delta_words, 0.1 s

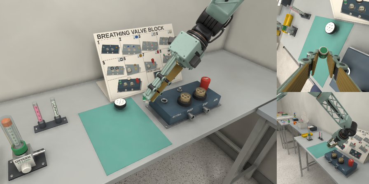R 67 406 569, -59 74 -33, 48 65 59, 28. Base. Camera 512, 2 57 82, 100 -4 0

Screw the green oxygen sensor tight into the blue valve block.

R right 17 up 4 away 6 tipaway 13 ccw 9 tipleft 6 close 9 B500500500
